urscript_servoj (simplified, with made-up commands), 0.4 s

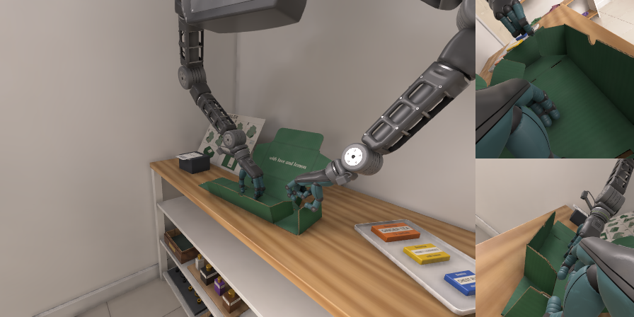R joints -5 63 -89 95 28 17 -25, 6 -228 853, 1 17 -99, 14 98 17, 15, tips 17 28 103, 17 73 107, 6 44 74, -10 40 66. L joints 21 27 -108 83 16 -16 -1, 86 5 797, 0 0 -100, 13 99 0, 54, tips 15 -11 124, 24 -81 125, 6 -78 125, -10 -41 63. Torso joints 721. Base. Camera -619 -440 1185, 78 56 -29, 59 -81 3
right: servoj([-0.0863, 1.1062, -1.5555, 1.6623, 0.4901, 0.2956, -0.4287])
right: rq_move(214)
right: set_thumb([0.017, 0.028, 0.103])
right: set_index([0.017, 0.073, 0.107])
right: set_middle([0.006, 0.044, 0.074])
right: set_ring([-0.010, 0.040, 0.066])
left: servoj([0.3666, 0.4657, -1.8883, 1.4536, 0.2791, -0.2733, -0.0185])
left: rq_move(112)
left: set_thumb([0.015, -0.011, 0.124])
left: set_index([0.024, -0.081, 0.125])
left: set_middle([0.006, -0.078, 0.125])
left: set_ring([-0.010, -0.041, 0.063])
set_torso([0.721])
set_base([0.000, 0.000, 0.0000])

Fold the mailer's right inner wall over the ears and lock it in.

right: servoj([-0.0498, 0.9980, -1.5435, 1.6269, 0.4913, 0.2159, -0.4119])
right: rq_move(202)
right: set_thumb([0.016, 0.023, 0.107])
left: servoj([0.3578, 0.4575, -1.8870, 1.4184, 0.2735, -0.2561, -0.0212])
left: rq_move(153)
left: set_thumb([0.015, -0.017, 0.124])
left: set_index([0.024, -0.080, 0.125])
left: set_middle([0.006, -0.079, 0.125])
left: set_ring([-0.010, -0.041, 0.062])
